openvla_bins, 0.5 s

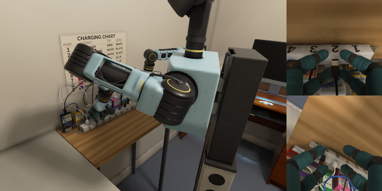R 11 -33 1113, -14 90 42, -11 41 -91, 27, tips 19 -22 131, 19 22 131, -19 18 131, -19 -18 131. L -245 116 948, -36 73 58, -64 25 -72, 17, tips 19 16 131, 19 -17 131, -19 -11 130, -19 16 131. Base. Camera 579, 5 -91 -42

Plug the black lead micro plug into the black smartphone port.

128 128 128 128 128 128 63 128 128 128 128 128 128 128 128 128 128 128 128 124 132 132 127 129 127 39 128 128 128 128 128 128 128 128 128 128 128 128 128 128 128
